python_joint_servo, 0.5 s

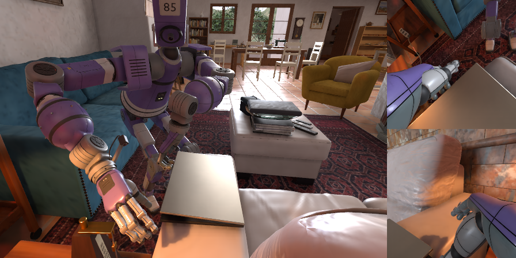R joints -39 102 52 92 147 5 -13, 647 -396 240, 44 47 -76, 88 -39 27, 94, tips 15 -8 124, 21 101 126, 4 101 125, -12 102 121. L joints 125 -17 -92 58 94 -82 -69, 500 -191 219, 35 25 -90, 72 55 44, 0, tips 64 -96 80, 23 -82 105, 5 -84 111, -13 -78 106. Torso joints 154. Camera 981 -541 624, -70 58 -41, 63 77 1
right.servo_j([-0.678, 1.788, 0.911, 1.614, 2.572, 0.088, -0.232])
right.gripper.move(0.094)
right.move_thumb(0.015, -0.008, 0.124)
right.move_index(0.021, 0.101, 0.126)
right.move_middle(0.004, 0.101, 0.125)
right.move_ring(-0.012, 0.102, 0.121)
left.servo_j([2.189, -0.290, -1.602, 1.013, 1.649, -1.429, -1.206])
left.gripper.move(0.000)
left.move_thumb(0.064, -0.096, 0.080)
left.move_index(0.023, -0.082, 0.105)
left.move_middle(0.005, -0.084, 0.111)
left.move_ring(-0.013, -0.078, 0.106)
torso.move(0.154)

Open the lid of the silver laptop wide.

right.servo_j([-0.648, 1.835, 0.840, 1.612, 2.456, 0.141, -0.098])
right.move_thumb(0.015, -0.009, 0.124)
right.move_ring(-0.012, 0.101, 0.121)
left.servo_j([2.201, -0.286, -1.589, 1.015, 1.656, -1.444, -1.207])
left.move_index(0.023, -0.076, 0.103)
left.move_ring(-0.014, -0.079, 0.106)
torso.move(0.156)
